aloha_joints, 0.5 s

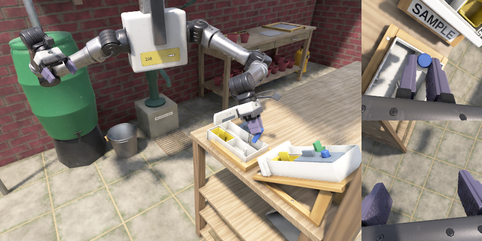R joints -34 61 76 134 -70 95 -17, 273 -447 307, 49 42 -76, 68 -73 4, 94. L joints 68 32 -68 87 -139 81 89, 679 199 125, 55 11 -83, 55 -80 26, 17. Torso joints 290. Base. Camera 1256 -259 624, -81 24 -54, 32 95 -6
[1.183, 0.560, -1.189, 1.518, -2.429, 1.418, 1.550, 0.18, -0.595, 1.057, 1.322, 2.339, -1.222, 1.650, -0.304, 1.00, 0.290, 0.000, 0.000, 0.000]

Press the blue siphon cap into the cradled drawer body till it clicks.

[1.225, 0.517, -1.326, 1.575, -2.610, 1.406, 1.411, 0.00, -0.594, 1.057, 1.322, 2.339, -1.222, 1.650, -0.304, 1.00, 0.290, 0.000, 0.000, 0.000]
